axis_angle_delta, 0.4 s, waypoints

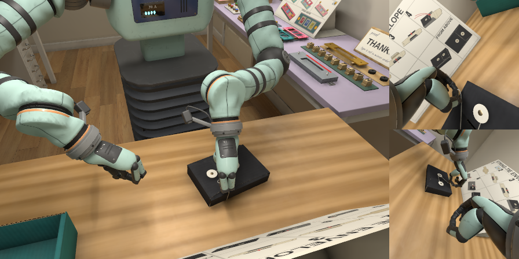R 506 -198 869, -9 6 -99, 53 85 0, 0, tips 14 33 90, 16 43 91, 5 37 57. L 554 -12 828, 1 0 -100, -98 21 -1, 0, tips 14 -34 90, 16 -41 92, 6 -37 56. Base. Camera 889 -181 1290, -74 24 -63, 32 95 -2

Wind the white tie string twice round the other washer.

right position: 0.0 0.0 0.0; thumb: 0.1 0.1 0.0; index: 0.1 -0.2 -0.1; middle: 0.0 0.0 0.0
left position: -6.8 -1.8 0.3; rotation: -0.93 0.29 -0.22 3.7; thumb: 0.1 -0.3 -0.1; index: 0.0 0.3 -0.3; middle: 0.0 0.0 0.0
base: 0.1 0.0 0.0
